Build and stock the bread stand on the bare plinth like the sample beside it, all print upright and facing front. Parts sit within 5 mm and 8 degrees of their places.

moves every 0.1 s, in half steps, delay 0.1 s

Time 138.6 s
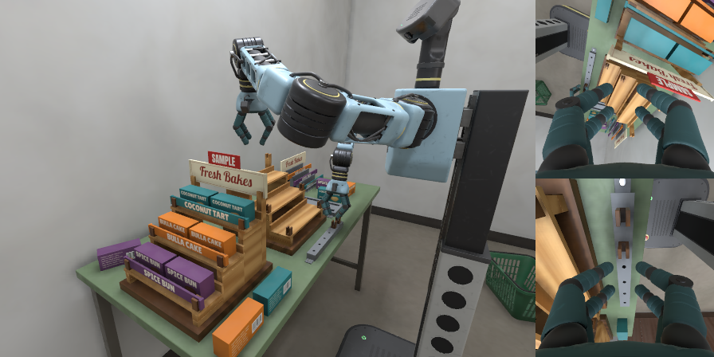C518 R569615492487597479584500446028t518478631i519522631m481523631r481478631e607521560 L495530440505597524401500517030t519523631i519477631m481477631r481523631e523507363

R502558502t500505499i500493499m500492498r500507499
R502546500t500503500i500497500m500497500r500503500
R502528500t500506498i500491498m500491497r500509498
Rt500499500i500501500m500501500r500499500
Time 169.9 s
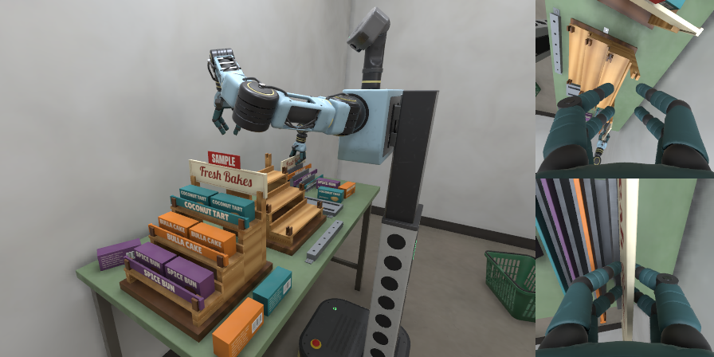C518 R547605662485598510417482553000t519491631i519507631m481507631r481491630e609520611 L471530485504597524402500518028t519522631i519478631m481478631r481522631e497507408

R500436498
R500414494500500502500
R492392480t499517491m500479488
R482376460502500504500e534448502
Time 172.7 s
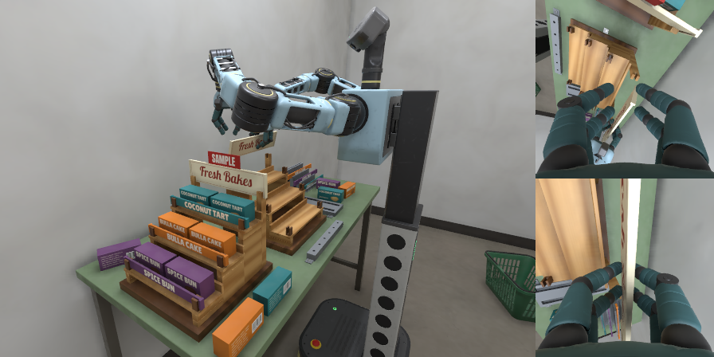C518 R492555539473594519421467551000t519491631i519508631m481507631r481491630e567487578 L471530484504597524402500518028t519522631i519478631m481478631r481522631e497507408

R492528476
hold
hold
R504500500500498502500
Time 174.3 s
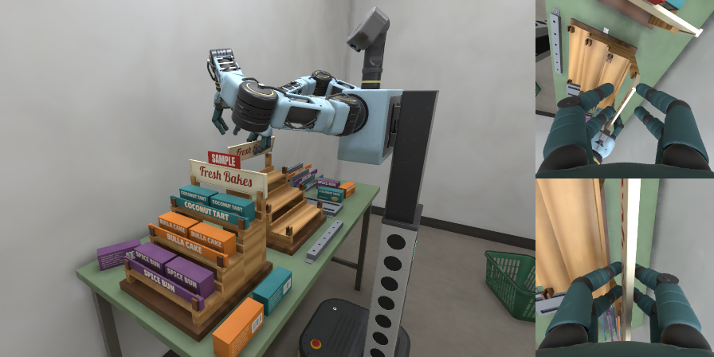C518 R491559535471594519421466551000t519491631i519507631m481507631r481491630e563490574 L471530485504597524402500518028t519522631i519478631m481478631r481522631e497507408

R504502500506498508500m499480489r499518491
R504506500510498516500
R504510500510498516500
R504510500
R504510502
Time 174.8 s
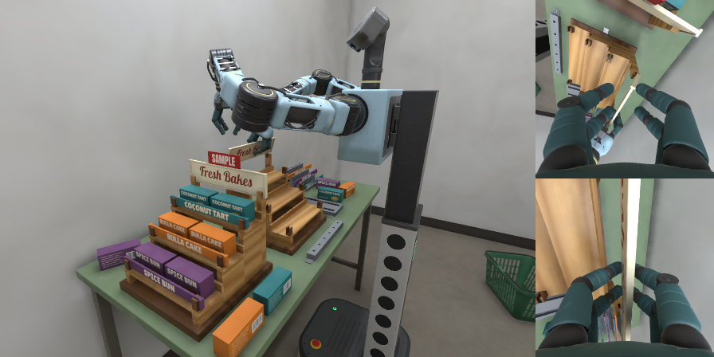C518 R490560535466591522423459548000t519491631i519507631m481507631r481491630e563489573 L471530485504597524402500518028t519522631i519478631m481478631r481522631e497507408

R504510502
R506506500e498498494
R508504498
R510504496
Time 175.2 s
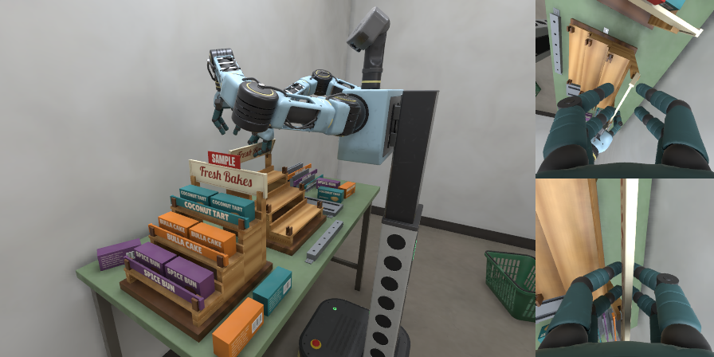C518 R491562535464590523423457548000t519491631i519507631m481507631r481491630e563489573 L471530485504597524402500518028t519522631i519478631m481478631r481522631e497507408

R510502496
R508498498496500494500
R504498500492500486500
R502498502488500482500
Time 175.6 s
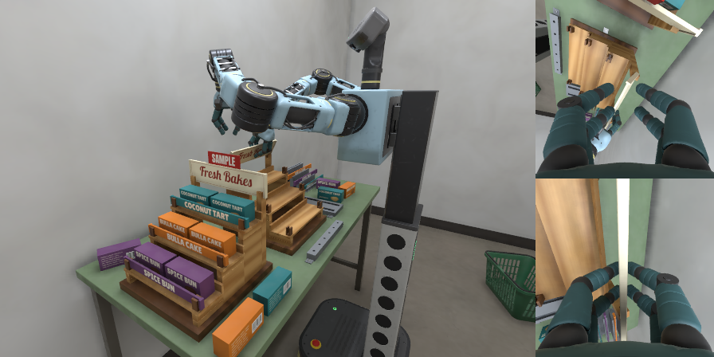C518 R491562535465591523423458548000t519491631i519507631m481507631r481491630e563488573 L471530485504597524402500518028t519522631i519478631m481478631r481522631e497507408

R500498502486500480500
R498496504486500480500
R498498504486500478500
R498498504486500478500
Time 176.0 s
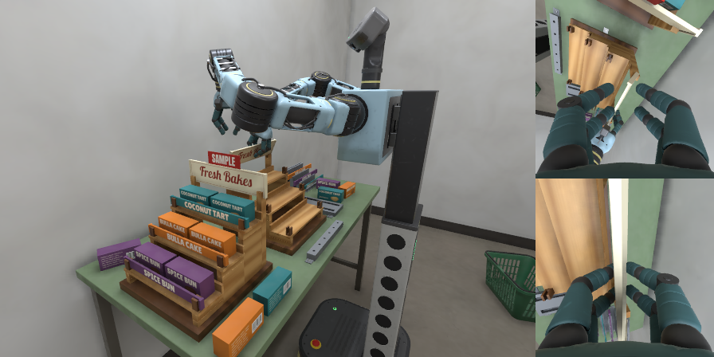C518 R491562535476596516419471551000t519491631i519507630m481507630r481490630e562492574 L471530485504597524402500518028t519522631i519478631m481478631r481522631e497507408

R498498504486500480500
R498502504486500480500
R496506504486500482500
R496510504490500486500i499478487m499481490r499519490
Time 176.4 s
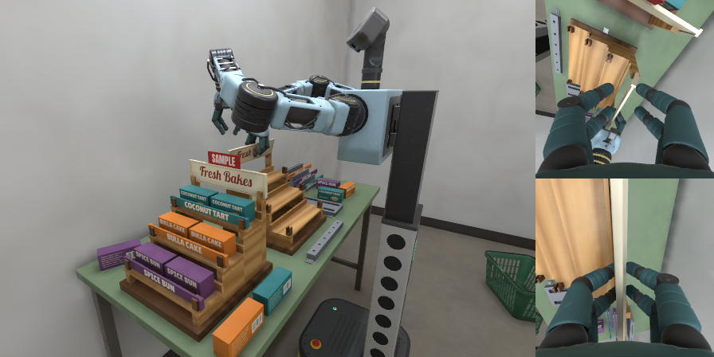C518 R490562536486598510416483552000t519491631i519507630m481507630r481490630e561495573 L471530485504597524402500518028t519522631i519478631m481478631r481522631e497507408

R498512504
R500512502
R502512502
R502512502
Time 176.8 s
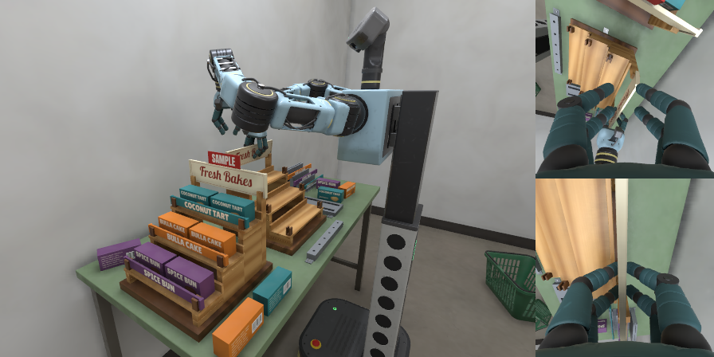C518 R489564536492600506415490553000t519491631i519507630m481507630r481490630e559498572 L471530485504597524402500518028t519522631i519478631m481478631r481522631e497507408

hold
hold
hold
hold
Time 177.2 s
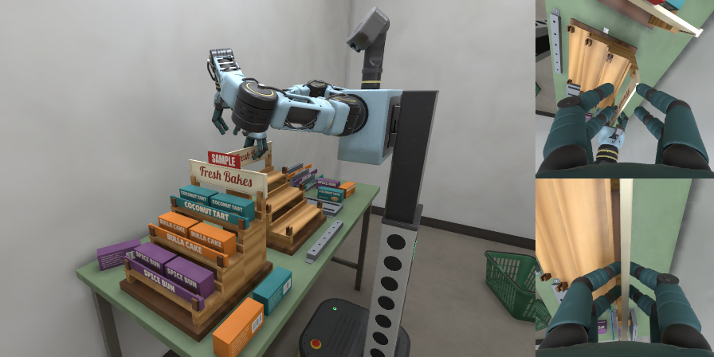C518 R489566536492600506415490553000t519491631i519507630m481507631r481490630e559499572 L471530485504597524402500518028t519522631i519478631m481478631r481522631e497507408

R504500502t500511494i499485492m499487494r499513494
Rt500503499i500496499m500497499r500503499
Rt500498500i500502500m500502500r500498500
Rt500496500i500503500m500504500r500496500
Rt500494500i500506500m500507500r500494500
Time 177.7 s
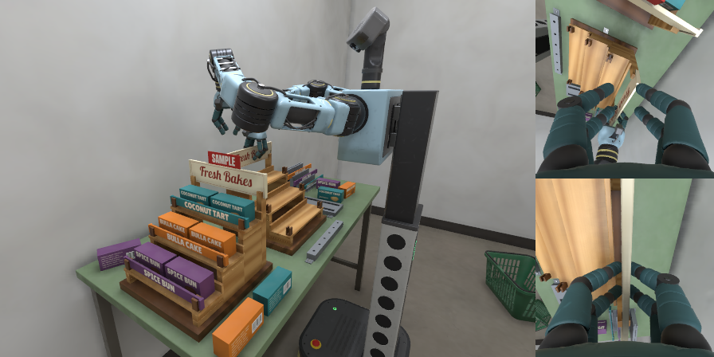C518 R489566536492600506416490553002t519490631i519509631m481508631r481489630e559499572 L471530485504597524402500518028t519522631i519478631m481478631r481522631e497507408

Rt500494500i500507500m500508500r500493501
Rt500497500m500505500r500497501
Ri500503500
R502494500
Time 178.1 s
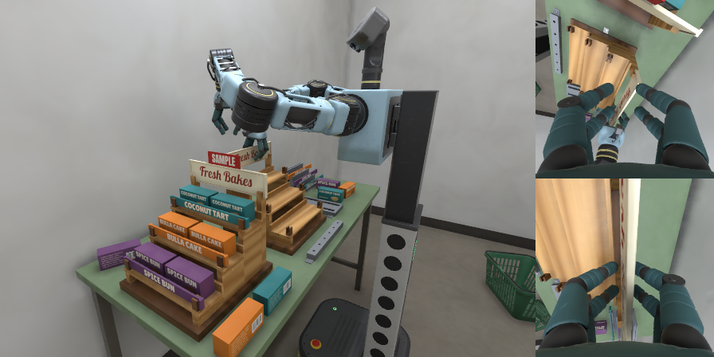C518 R489566536492600506416490553015t519484631i519515631m481515631r481483631e559499572 L471530485504597524402500518028t519522631i519478631m481478631r481522631e497507408

R502480500e500488494
R504460500e502480494
R504434500e506468492
R504418502i500501500m500501500
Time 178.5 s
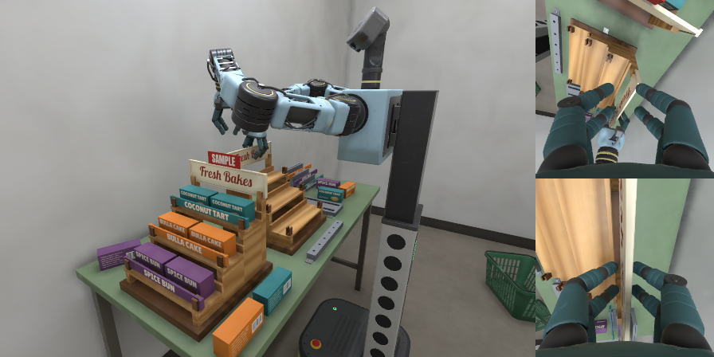C518 R489563536492600506416490553016t519484631i519516631m481516631r481484631e559498572 L471530485504597524402500518028t519522631i519478631m481478631r481522631e497507408

R506412504t500499500
R512418514
R524432534
R538448562
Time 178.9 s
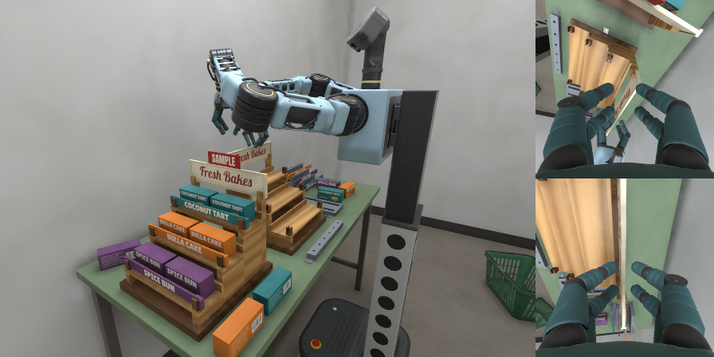C518 R489550537492600506416490553017t519483631i519517631m481516631r481484631e561492572 L471530485504597524402500518028t519522631i519478631m481478631r481522631e497507408

R556466594e558478574
R571482616500500502500e576484592
R581498632502500502500e590492598
R583510636502500502500e594504594
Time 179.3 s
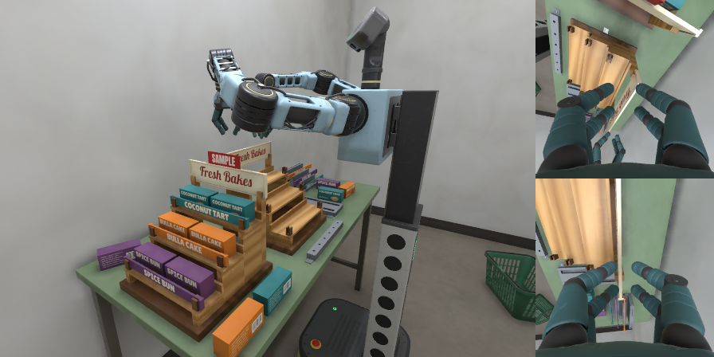C518 R496544550491599506416489553018t519483631i519517631m481517631r481484631e570488582 L471530485504597524402500518028t519522631i519478631m481478631r481522631e497507408

R581524638e596516586
R579538638502502500500e596526578
R575550636502502502500e596530568
R575554636
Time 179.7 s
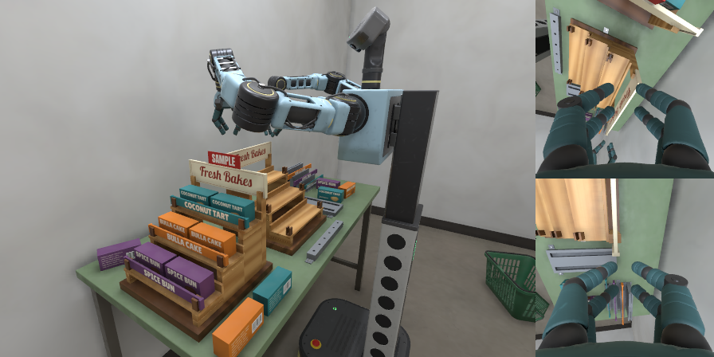C518 R509546572489599506416487552018t519483631i519517631m481517631r481484631e586490597 L471530485504597524402500518028t519522631i519478631m481478631r481522631e497507408

R577548636502500502500
R581538638504500502500
R583528638504500502500
R585522638e596528524
